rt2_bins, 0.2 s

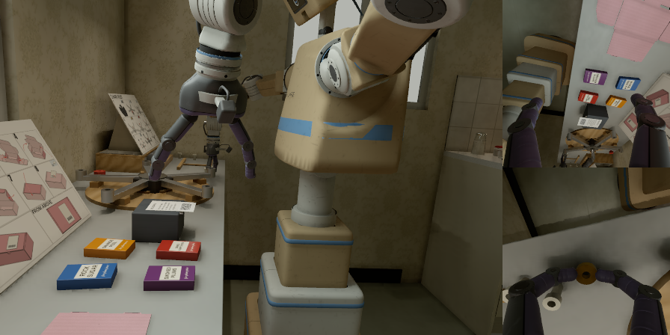R 318 -597 792, 0 0 -100, 25 97 0, 22, tips 0 -20 129, 0 19 130. L 290 391 1018, 9 -30 -95, 96 28 0, 126, tips 0 75 146, 0 -74 147. Base. Camera 260 897 1125, -8 -98 -19, -100 7 6

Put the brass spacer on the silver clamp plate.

0 138 141 157 128 128 132 240 128 128 128 128 128 128 128 128 128 128 128 128 0 128 128 128 128 128 128 128 128 128
